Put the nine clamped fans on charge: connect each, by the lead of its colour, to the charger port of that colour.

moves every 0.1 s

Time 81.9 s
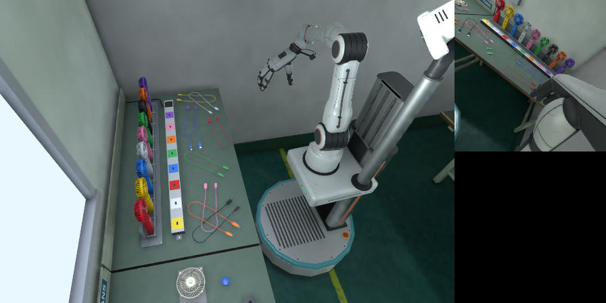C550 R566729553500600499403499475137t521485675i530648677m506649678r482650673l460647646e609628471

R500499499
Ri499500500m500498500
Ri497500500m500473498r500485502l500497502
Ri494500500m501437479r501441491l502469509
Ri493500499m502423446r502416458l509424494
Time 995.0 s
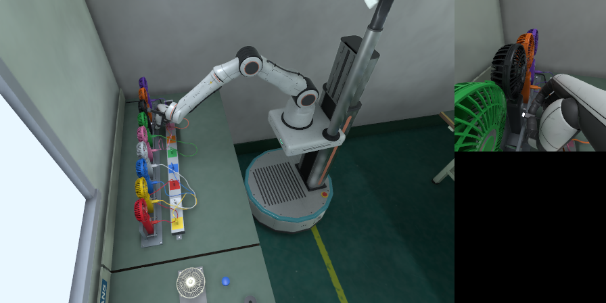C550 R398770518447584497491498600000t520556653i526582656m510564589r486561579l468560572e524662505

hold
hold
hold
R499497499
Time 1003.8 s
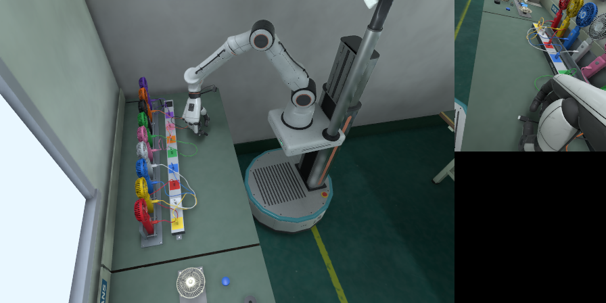C550 R468774515529596506460517410013t524543655i525591657m509562605r486557594l469556584e539645529

hold
R501500500499500500500
hold
hold
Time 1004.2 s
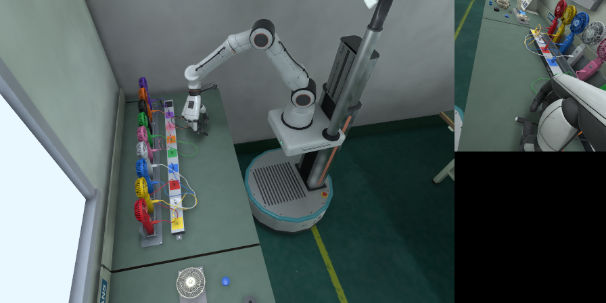C550 R467773515528596502460514409013t524543655i525591657m509562605r486557594l470556585e539645530

R503508499496498506500t500502500i500497500
R504516498493497512500t500502499i500497499
R506520498492497514500t501508496i501491496m500500497r500500497l500500497
R505519498493497514500t500500499i500498499m500500501r499500500l500499500
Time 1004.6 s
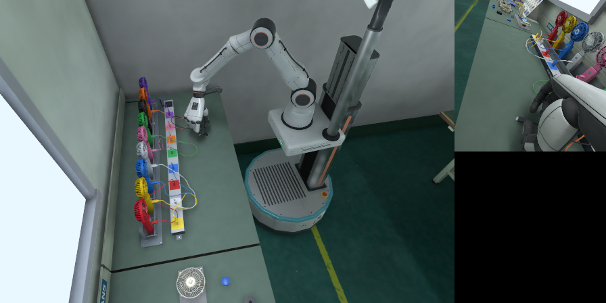C550 R468779514514599495462501407008t524546654i525587656m509562604r486557593l470556584e540645532

R503517499496498509500t501505498i501494498m500500498r500500498l500500498
R502513500t499498502i499503502m500500502r500500502l500500502
R501508500t500501500i500498500m500500499r500501500l501500500
R501505500t499497502i499503502m500500502r500500501l501500501
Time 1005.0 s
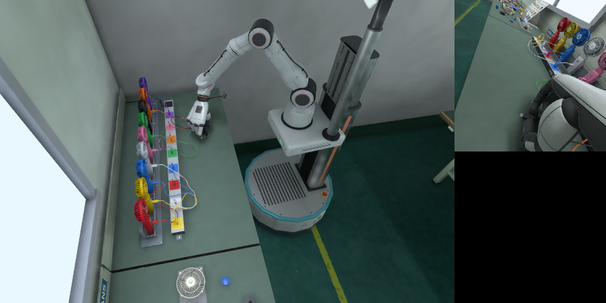C550 R468785513507599492464495407005t524547653i525586656m509562604r486557593l470555584e538647534

Rt500498501
Rr500500501
hold
hold
Rt500504500i500497500
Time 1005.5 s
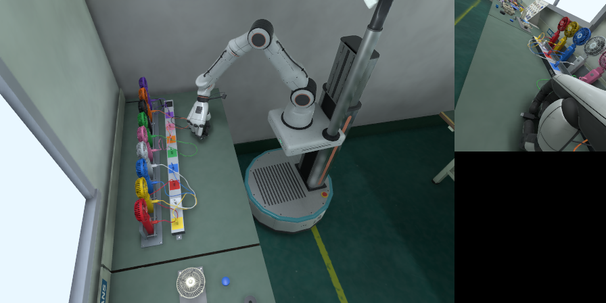C550 R468786513507599492464495407008t524546654i525587657m509562605r486557594l470555584e537647534

Rt500506500i501495500
Ri501495500
Ri501494499
Rt500502500i500495500
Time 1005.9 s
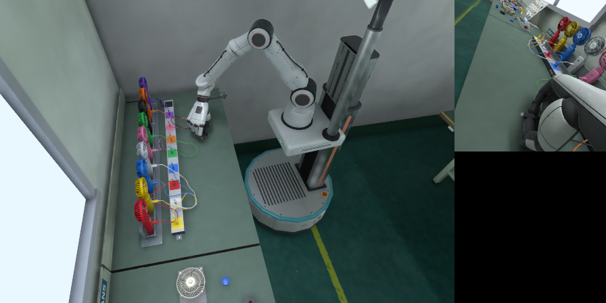C550 R468786513507599492464495407000t524551655i526582657m509562605r486557594l470555584e537647534

Rt500500499i500498499r500500499
Rt501504497i501495497m500500496r500500496l500501497
Rt501508495i502492494l501500496
Rt501509496m500500495r500500496l501501496
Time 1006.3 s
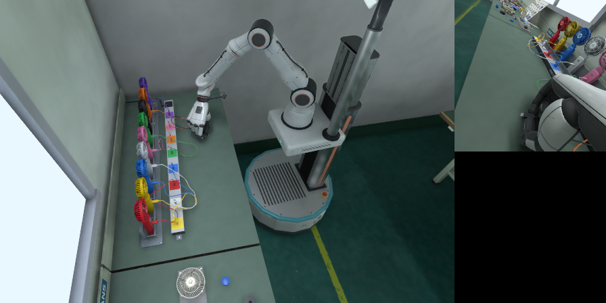C550 R468786513507599492464495407000t525552653i526581656m509562602r486557591l470556582e537647534

Rt501509497i501491496m500500495r500500496l501501496
Rr500500496
R501497500m500500496r500501496l500501497
R501494500m500500496r500501496l500501497
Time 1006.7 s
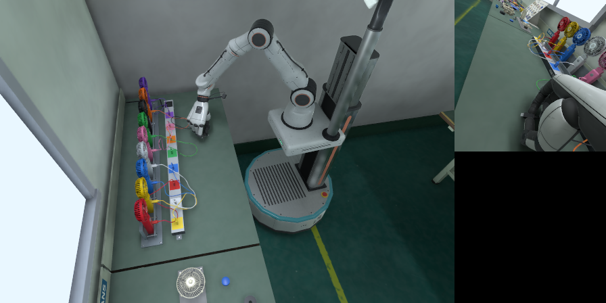C550 R468785513507599492464495407000t525552654i526580656m509562596r486558586l470557577e538647534

R501490500
R501489500m500500496r499501496l500501497
R501492500m500501496l500501497
hold
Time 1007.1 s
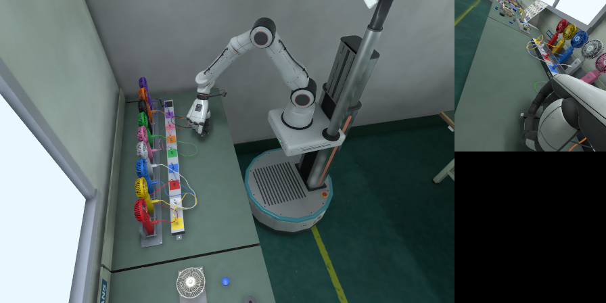C550 R468782513507599492464495407000t525552654i526580656m509562591r486558581l469559573e540645534

Rm500502498r500502498
hold
R500498500t501510496i502489495m500501499r500502499
R499491501t502513494i503488493
R498483502i503487493
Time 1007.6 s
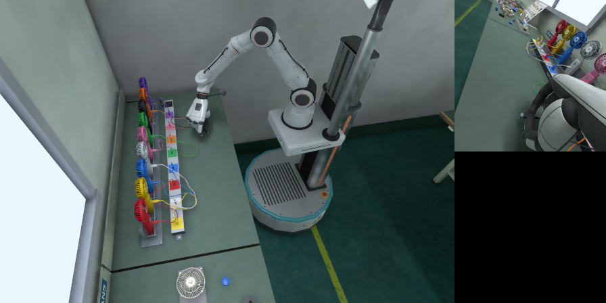C550 R467779514507599492464495407000t524552653i527580656m509564589r486560580l469559573e540645533

R496473503500501503500t502514494i502486493
R494467504500503506500
R494468504496507507500
R495474504492512507500
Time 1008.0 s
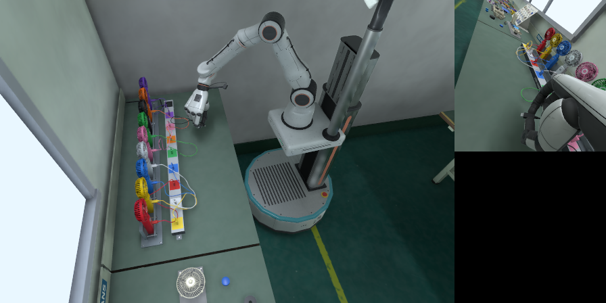C550 R464766515497599488457488410000t524553654i526580656m509564589r486560580l469559573e548639533

R495481504490515506500
R496485504489515505500
R497487504489515505500
R497488503490515505500
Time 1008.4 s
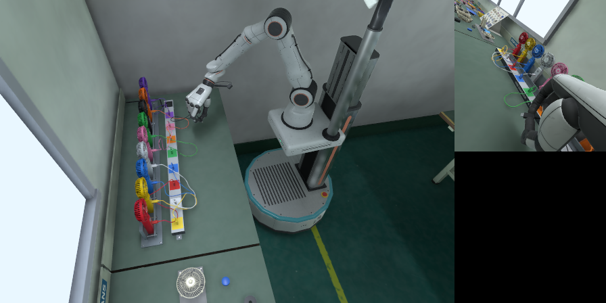C550 R461759516485596474440471426000t524553654i526580656m509564589r486560580l469559573e555636534

R497489503490516505500
R497489502490516505500
R497489503491516505500
R497488503492515505500
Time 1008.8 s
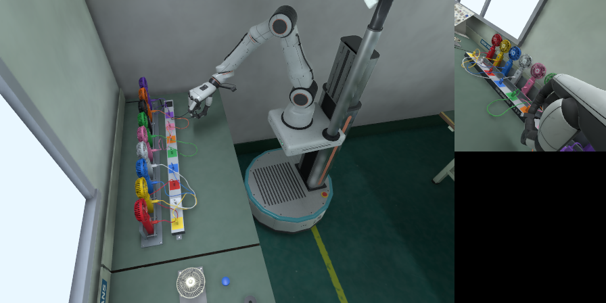C550 R459754517471590466427457448000t524553654i526580656m509564589r486560580l469559573e559634534

R496487502492516505500
R495487502492517506500
R494487502493516506500
R494487502494516506500
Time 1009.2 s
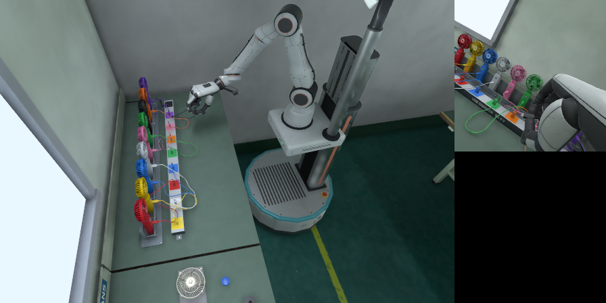C550 R455748518456583466420446473000t524553654i526580656m509564589r486560580l469559573e564631532

R493486503494517506500
R492486503495518506500
R490485503496518506500
R489485503496517506500
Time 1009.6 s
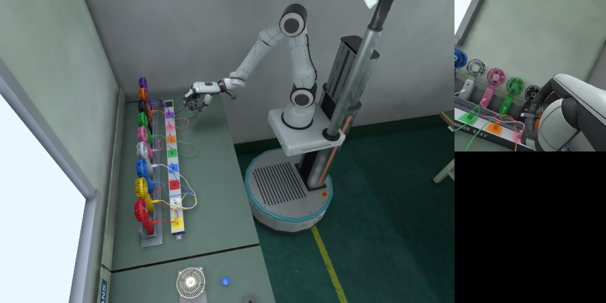C550 R450742520441576474421438498000t524553654i526580656m509564589r486560580l469559573e568629527

R488486504496517505500
R487486504496518505500
R486487503497518504500
R485488503497517504500
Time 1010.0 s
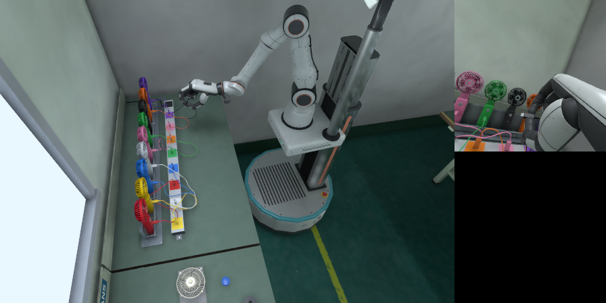C550 R444736523431571486428434522000t524553654i526580656m509564589r486560580l469559573e570628522

R483489503496517503500
R483491503495517502500
R482492502495517502500
R481494502495517501500
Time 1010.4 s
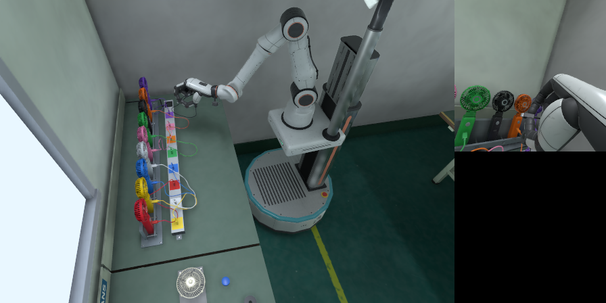C550 R436733525427568499438435545000t524553654i526580656m509564589r486560580l469559573e567629518

R480497501493518500500
R481499501492518499500
R482501500492517499500
R482502500491516499500
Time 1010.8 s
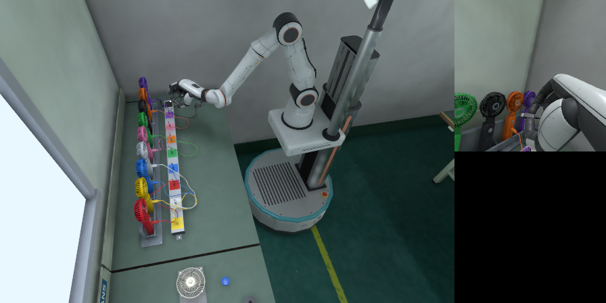C550 R428733526430570509452443567000t524553654i526580656m509564589r486560580l469559573e561632514

R483504500490516498500
R485506499489515497500
R487507499488515497500
R488507499488515498500
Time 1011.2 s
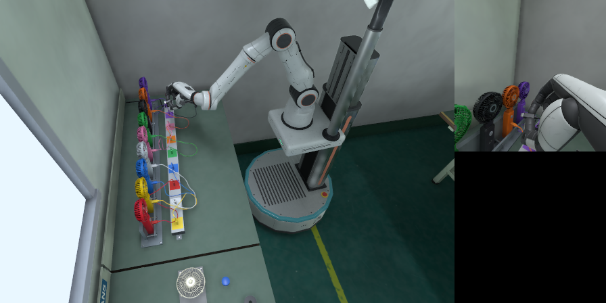C550 R422736525434575512465456583000t524553654i526580656m509564589r486560580l469559573e554635510

R488508499488514498500
R489509499487513497500
R490509499486512497500
R490510499486512497500
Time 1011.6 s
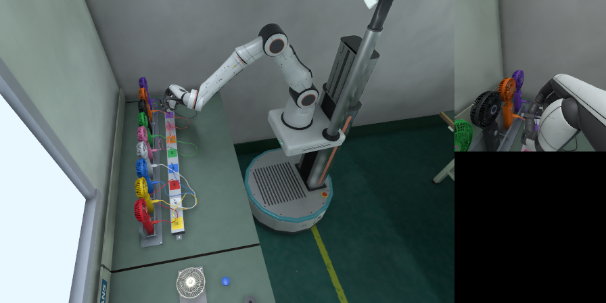C550 R417741524440579509483476595000t524553654i526580656m509564589r486560580l469559573e547640508

R488515499486511497500
R485522498487510497500
R481533496491507496500
R480542495497503496500
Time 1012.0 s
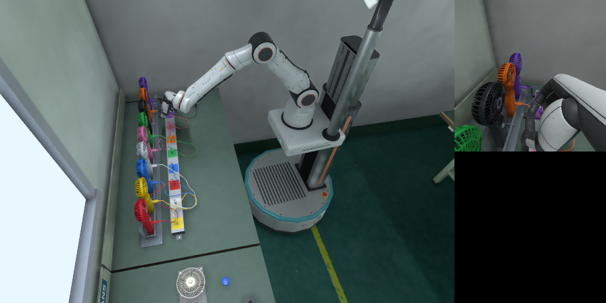C550 R409754522446584503497495600000t524553654i526580656m509564589r486560580l469559573e537648506

R484542496500500497500
R489537496500499498500
R493528497500499499500
R496520498501499499500
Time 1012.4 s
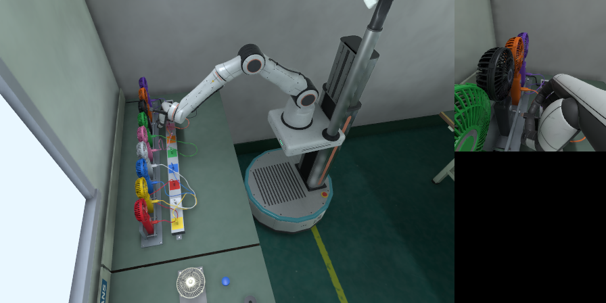C550 R404770520449586503497494600000t524553654i526580656m509564589r486560580l469559573e526659504

R499511500
R500503500500500500500
hold
hold
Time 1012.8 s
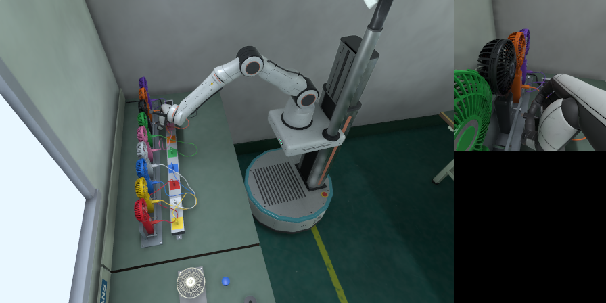C550 R404771520450586503497494600000t524553654i526580656m509564589r486561580l469559573e525661504

R498499500t502515493i503484491
R495498499499501501500t502516493i503483491
R493497498499502501500t502517492
R493497497500502501500
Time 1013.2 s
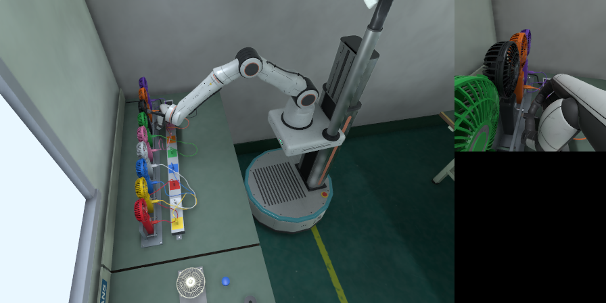C550 R402771520449586504498495600000t524553654i526580656m509564589r486561580l469559573e524662503

R494498498
R495499499
R497499500
hold
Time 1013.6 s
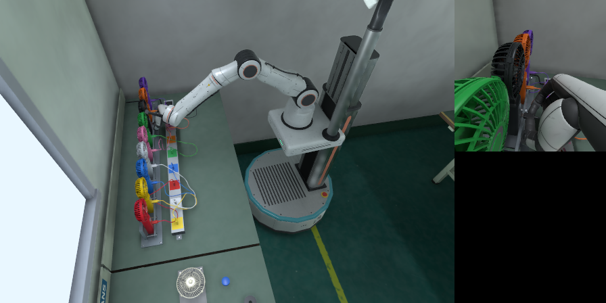C550 R400771519449586504499495600000t524553654i526580656m509564589r486561580l469559573e522664503

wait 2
R500499500t503518492i504482490
Rt503518491
R499499500
R499499500
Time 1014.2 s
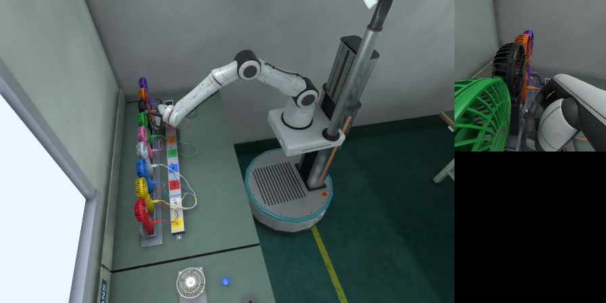C550 R399771519449586504499494600000t524553653i526580656m509564589r486561580l469559573e522665503

hold
R499500500
hold
R499499500
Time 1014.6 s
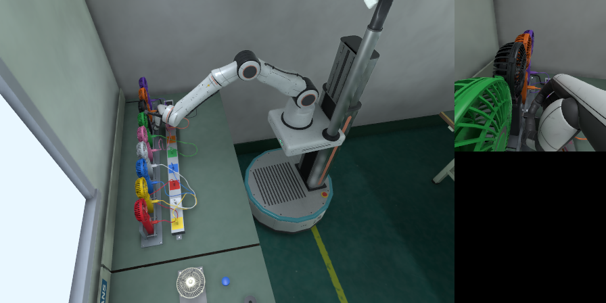C550 R399771519449586504499494600000t524553653i526580656m509564589r486561580l469559573e522665503

hold
R499499500
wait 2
R499499500t504522489i505478487
R498499500t504523488i505477486
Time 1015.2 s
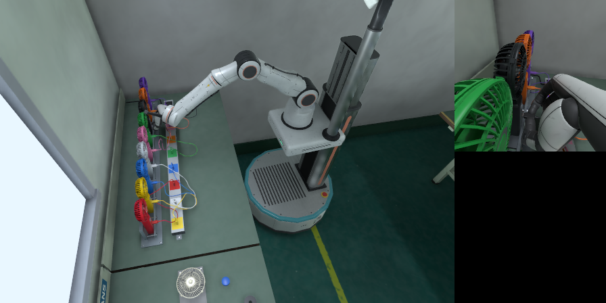C550 R399771519449586504499495600000t524553653i526580656m509564589r486561580l469559573e522665503

R497500500
R496500499
R496499499
R496499499
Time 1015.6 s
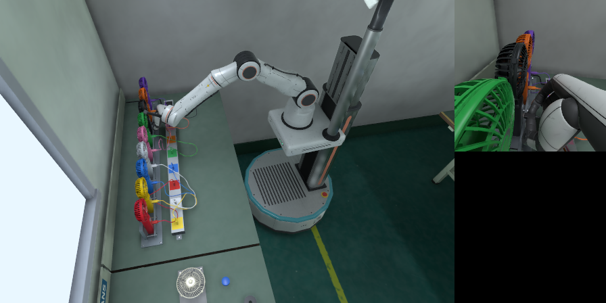C550 R398771519449586504499494600000t523554653i526580656m509564589r486561580l469559573e521666503

R495499499
R495499499
hold
R496499498
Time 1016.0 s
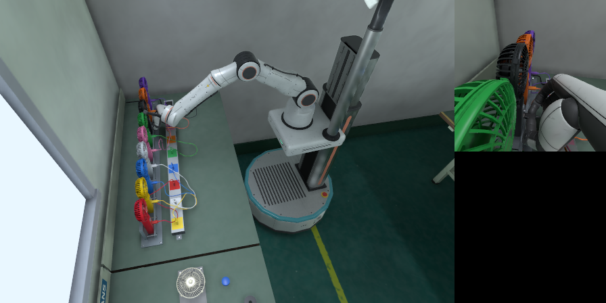C550 R398771519449586504499494600000t522554652i526580656m509564589r486561580l469559573e521666503

hold
hold
R495499498t506523489i505476485l500500499
hold
R494499498
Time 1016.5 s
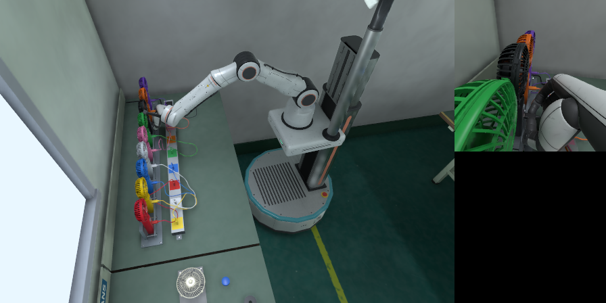C550 R397771519449586504499494600000t522554652i526580656m509564589r486561580l468559572e521667503

R494499497
R494499497
R495500498
R495499497
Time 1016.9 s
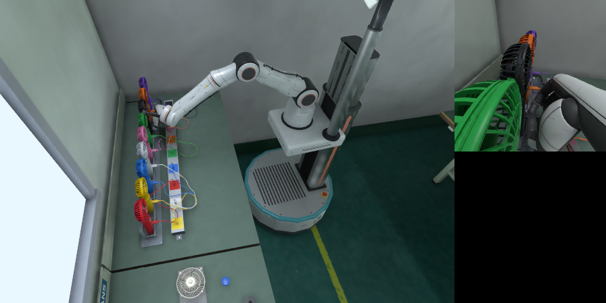C550 R396771519449586504499494600000t521555652i526580657m509564589r486561580l468559572e520667502

R494499497
hold
hold
R497499498
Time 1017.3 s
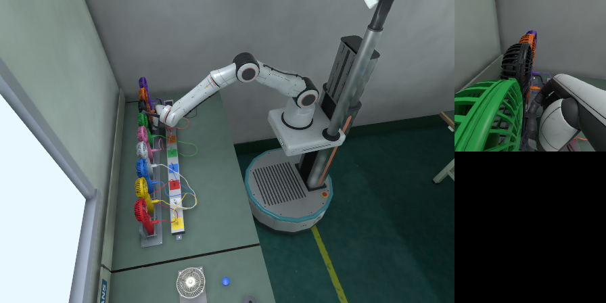C550 R396771518449586504499494600000t521555652i526580657m509564589r486561580l468559572e520668502

R500499498t506515493i503482489m500499503r500499502l501499502
Rt504501499i500497496m500497510r500496505l501498507
R499498498t503491502i498507499m500500511r500497512l501497511
R499497498t502490503i494509500m500500509r500498511l501498510
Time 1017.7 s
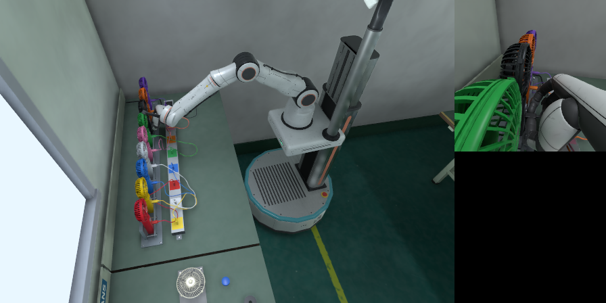C550 R396771518449586504499495600000t523553652i527583656m509562598r486557586l469556578e521667502

R501497499t502490503i498507501m499500508r500500508l501499507
R502495500t501494502i498504501r500500505l501500505
R503492500i499500500m500500503r500500504
R506487500r500500502l500500501
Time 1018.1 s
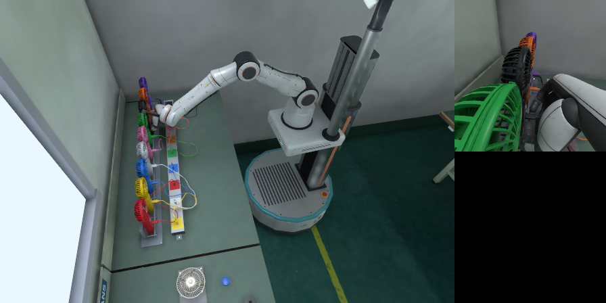C550 R397769518449586504499495600012t524543655i525590657m509562605r486557595l470555587e522666502

R511483500r500500499l500500499
R519480500t500502500l500500498
R527478501t500502499
R534480504
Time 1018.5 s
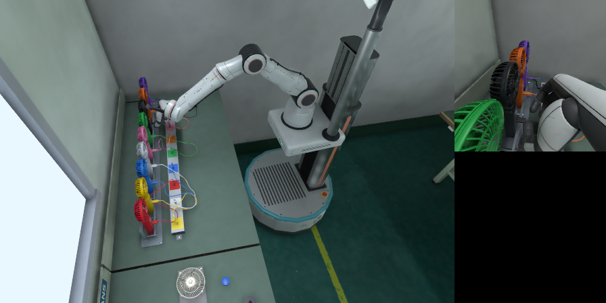C550 R403762518448585504499495600011t525543655i525589657m509562605r486557594l470555585e529656503

R535485505
R523492504
hold
R501501501
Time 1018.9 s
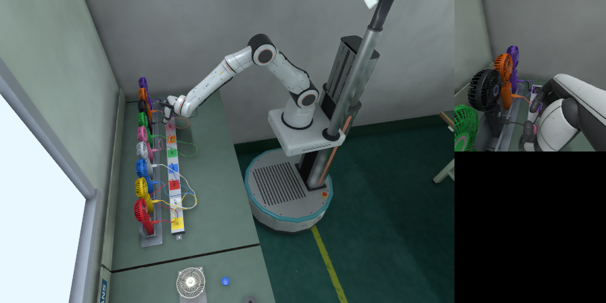C550 R414756519448585504499495600010t525544654i525589657m509562605r486557594l470555585e536649504

hold
R502498501t499501500i500499500
R504490505500501501500t500501499i501497499m500500499r500500499l500500499
R507483512501500502500t500501500i500499500m499500500
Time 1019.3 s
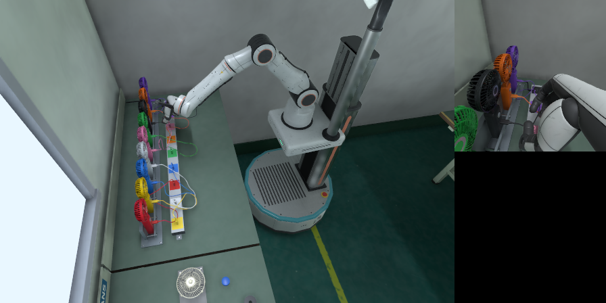C550 R415755520448585504500494600009t524545654i525589657m509562605r486557594l470555585e536648505

R511483520505496502500
R514490524510493502500m500500501l501500500
R513496523513490502500
R510499519513487502500
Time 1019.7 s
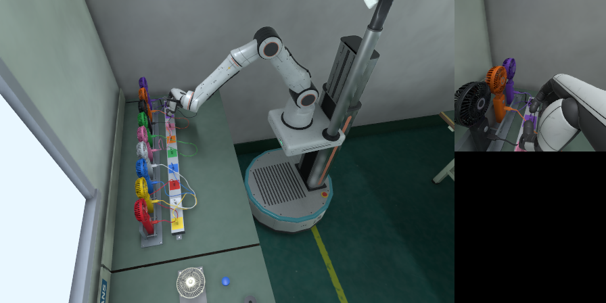C550 R419750530445583510489482598008t525546654i525588657m509562605r486557593l470555584e542643508

R509500517512486502500
R510501517511485502500
R510502518510485502500
R510503518508485501500
